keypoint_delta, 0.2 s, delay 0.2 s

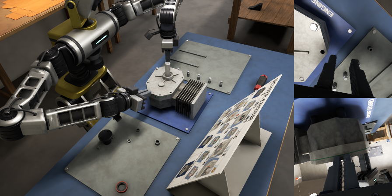R -48 642 713, 61 37 70, -76 0 65, 5. L 51 632 922, 0 100 0, 12 0 99, 24. Base. Camera 1577, -5 68 73, 100 7 0

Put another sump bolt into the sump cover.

R501501502503501499496501504 L526517524465499491531499509 B500500500
